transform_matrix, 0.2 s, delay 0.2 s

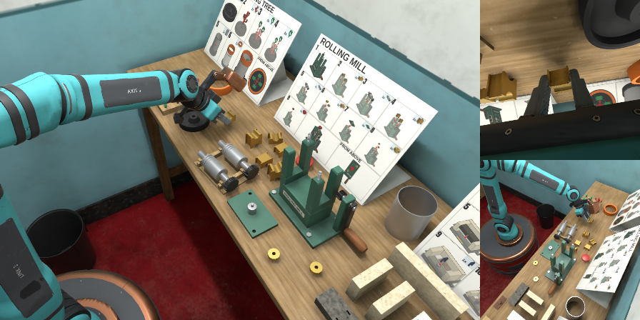R 743 163 48, 60 -4 -80, 6 100 0, 29. Camera 226 -553 800, 43 53 -73, 77 -64 0
matrix: -0.797 0.061 0.600 0.743 0.048 0.998 -0.037 0.163 -0.601 -0.001 -0.799 0.048; gripper: 0.029

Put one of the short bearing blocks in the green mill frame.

matrix: -0.794 0.086 0.602 0.689 0.069 0.996 -0.052 0.076 -0.605 0.000 -0.797 0.112; gripper: 0.000
